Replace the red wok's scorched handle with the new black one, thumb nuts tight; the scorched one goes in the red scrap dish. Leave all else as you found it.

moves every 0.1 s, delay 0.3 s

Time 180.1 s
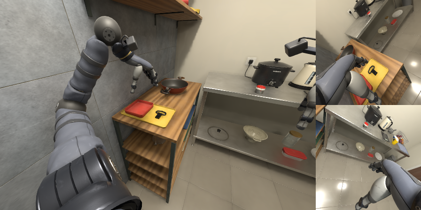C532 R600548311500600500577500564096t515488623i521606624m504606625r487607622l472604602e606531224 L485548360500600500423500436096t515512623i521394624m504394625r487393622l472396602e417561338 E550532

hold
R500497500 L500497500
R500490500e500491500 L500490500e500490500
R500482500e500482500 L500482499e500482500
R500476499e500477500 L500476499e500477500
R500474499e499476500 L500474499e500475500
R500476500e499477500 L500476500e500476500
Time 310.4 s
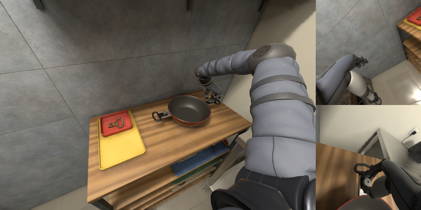C540 R584609397500600500599500490016t514531624i524561625m506564626r490543556l478541551e576527328 L365568244500600500545500411096t515512623i521394624m504394625r487393622l472396602e375581171 E473539

R499499500500503500500i499492498
R500499500500511500500
R500499500500515500500t506516495
R499499500500509500500t506514496i498494498m499492497
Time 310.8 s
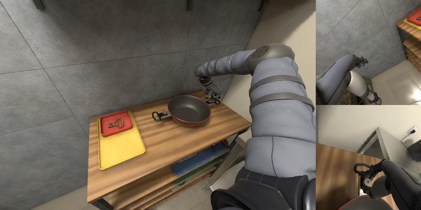C540 R584609397500600500599500489016t514531624i524561625m506563625r490543556l478541551e576527329 L365568244500600500545500411096t515512623i521394624m504394625r487393622l472396602e375581171 E473539

Rt506512496i498495498m499493497
Rt502509498i499497499m500494498
Rt501509498m500492497
Rt500511497i499496498m500490496
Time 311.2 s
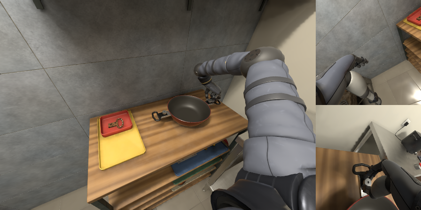C540 R584609397500600500597500475014t517532624i523560625m506564626r490543556l478541551e573529330 L365568244500600500545500411096t515512623i521394624m504394625r487393622l472396602e375581171 E473539

Rt500510497m500492496
Rt500504499i500498500m500497499
Rt501499500i500501500m500501500
Rt501498500i500502500m500502500
Rt501497500i500503500m500503500
Rt500496500i500504500m500504500
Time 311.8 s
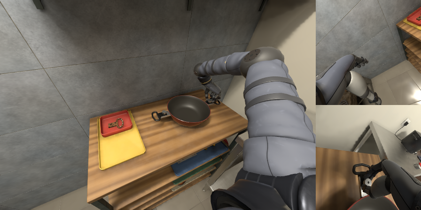C540 R584609397500600500597500475017t517531624i523561625m506565626r490543556l478541551e573529331 L365568244500600500545500411096t515512623i521394624m504394625r487393622l472396602e375581171 E473539

Rt499494500i500508500m500505500r500500503l500500502
Rt498495500i500506500m500503500r500499503l500499503
Rt498497500m500501500r500498507l501498506
Rr500499504
R501499499t499499500i500501500l500500503
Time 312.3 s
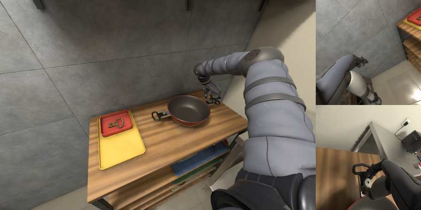C540 R584609397500600500597500475027t517526624i523567625m506570626r490542557l478541552e573529331 L365568244500600500545500411096t515512623i521394624m504394625r487393622l472396602e375581171 E473539

R500488497500499500500r500500502l500500502
R499474494500496500500t499497500i500503500m500502499
R497468486500491500500t499489500i500511500m500510499r500500502
R494470477500485500500t499481500i500518500m500518500r500500502l501500501
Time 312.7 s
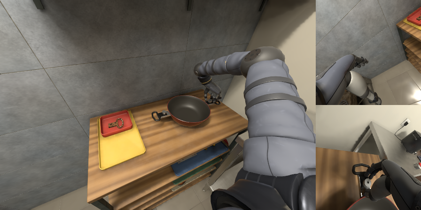C540 R584609397500600500597500475031t516524624i523569625m506570626r490541562l478540557e573529330 L365568244500600500545500411096t515512623i521394624m504394625r487393622l472396602e375581171 E473539

R493473473500482500500t500475500i500524500m500524500l501500501e524470470
R493474472499482500500t500473498i500525499m500526500
R493474474499483500500i500518499m500519500r500499501l500500501
R493476476500484500500
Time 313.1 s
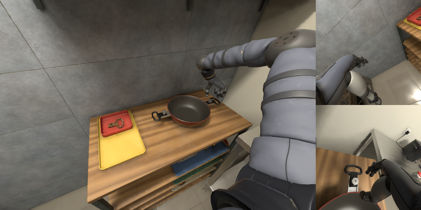C540 R581594388500600501600500496065t515507625i523587626m506587626r490541565l479539559e583516319 L365568244500600500545500411096t515512623i521394624m504394625r487393622l472396602e375581172 E473539

R495481480500487500500
R497486485499491500500i500501500
R498492492499495500500
hold
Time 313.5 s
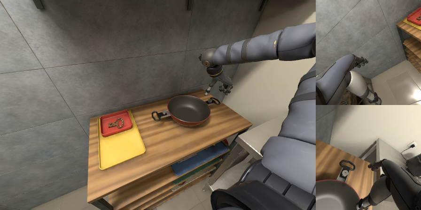C540 R579584379500600501598500518096t515489623i524605624m506606626r490540566l478539559e591510309 L365568244500600500545500411096t515512623i521394624m504394625r487393622l472396602e375581171 E473539

hold
hold
hold
hold
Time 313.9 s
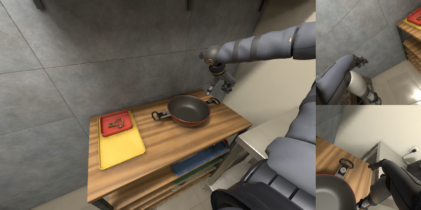C540 R578582376500600500597500524096t515488623i524605625m506606626r490540566l478539560e594508304 L365568244500600500545500411096t515512623i521394624m504394625r487393622l472396602e375581171 E473539

hold
hold
hold
hold
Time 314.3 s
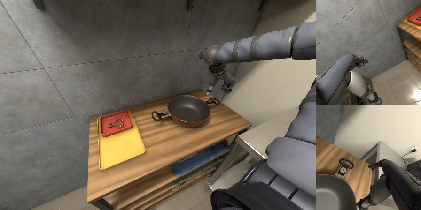C540 R578581376500600500597500524096t515488623i524605625m506606626r490540566l478539560e594508304 L365568244500600500545500411096t515512623i521394624m504394625r487393622l472396602e375581171 E473539

hold
hold
hold
